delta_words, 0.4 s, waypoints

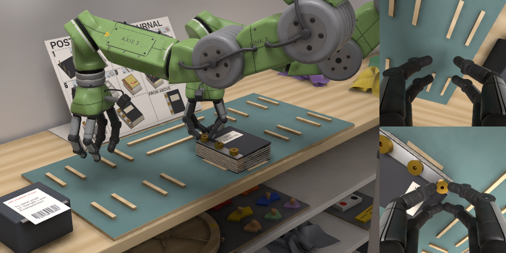R 28 558 1315, 0 100 0, -98 0 17, 15, tips 18 -16 146, 18 15 146, -18 7 143, -18 -6 143. L -209 516 1132, 0 100 0, -48 0 -88, 32, tips 18 24 147, 18 -24 146, -18 -24 147, -18 24 146. Base. Camera 626, -1 38 92, 100 2 0

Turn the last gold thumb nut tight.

R right 7 near 3 cw 29 close 15t500508496i500488495m500497499r500503499 L right 0 tipaway 0t500499500i500499501m500500500r500499500 B500500500
